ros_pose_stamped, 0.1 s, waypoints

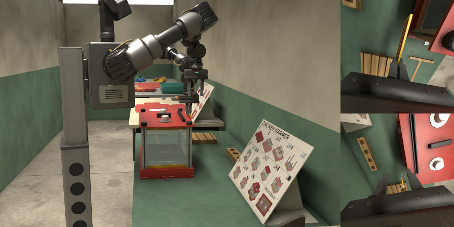R 473 -15 353, 0 0 -100, -98 22 0, 50. L 515 180 201, 0 0 -100, -97 22 0, 3. Base. Camera -134 -1461 566, 31 93 -20, 95 -31 0
right_pose: {position: {x: 0.4726, y: -0.0152, z: 0.3525}, orientation: {x: -0.625, y: 0.780, z: 0.001, w: 0.001}}
right_gripper: {position: 0.0496}
left_pose: {position: {x: 0.5153, y: 0.1804, z: 0.2015}, orientation: {x: -0.623, y: 0.782, z: -0.001, w: 0.002}}
left_gripper: {position: 0.0030}
base: {forward: 0.0000, left: 0.0000, turn_left: 0.000}

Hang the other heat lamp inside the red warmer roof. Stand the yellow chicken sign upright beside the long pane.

right_pose: {position: {x: 0.5389, y: -0.0505, z: 0.3520}, orientation: {x: -0.619, y: 0.785, z: 0.000, w: 0.000}}
left_pose: {position: {x: 0.5153, y: 0.1803, z: 0.2020}, orientation: {x: -0.624, y: 0.782, z: -0.001, w: 0.002}}
left_gripper: {position: 0.0005}
base: {forward: 0.0008, left: 0.0000, turn_left: 0.000}
